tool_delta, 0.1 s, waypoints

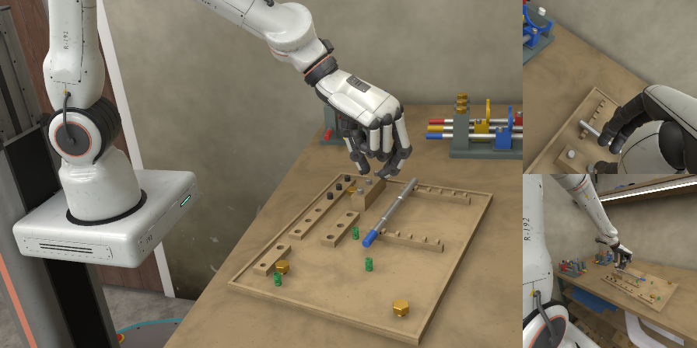R 154 457 951, 1 100 0, 87 -1 -49, 21, tips 21 46 177, 34 88 178, 9 88 178, -14 57 94, -30 55 84. Base. Camera 541, -6 42 90, 99 13 0

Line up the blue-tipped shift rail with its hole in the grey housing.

R451544507501499505500t500500500i500500500m500500500r500500500l500499499 B500500500
